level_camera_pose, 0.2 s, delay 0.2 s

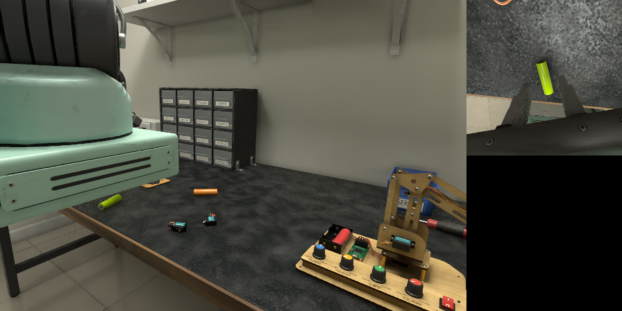R -298 210 644, 0 100 0, 96 0 -26, 38. Camera 1041, 0 22 97, 100 -2 0
R426553411500600500596500474038

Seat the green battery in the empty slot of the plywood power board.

R425554409501600502596500474034
